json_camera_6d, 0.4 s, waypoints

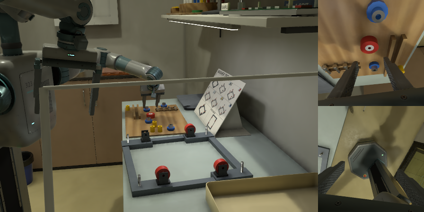R -250 8 817, -18 93 32, -92 -4 -39, 128. L -50 -5 1777, -10 59 80, -98 9 -18, 63. Base. Camera 594, -3 -96 -29
{"right": {"position": [-0.250, 0.008, 0.817], "rotation": [0.353, 0.359, -0.864, -0.919, -0.040, -0.392], "gripper": 0.128}, "left": {"position": [-0.050, -0.005, 1.777], "rotation": [0.177, 0.805, -0.567, -0.979, 0.086, -0.184], "gripper": 0.063}, "base": [0.000, 0.000, 0.000]}

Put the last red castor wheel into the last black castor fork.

{"right": {"position": [-0.250, 0.009, 0.817], "rotation": [0.353, 0.359, -0.864, -0.919, -0.039, -0.392], "gripper": 0.128}, "left": {"position": [-0.050, 0.047, 1.793], "rotation": [0.171, 0.808, -0.563, -0.980, 0.083, -0.179], "gripper": 0.063}, "base": [0.000, 0.000, 0.001]}
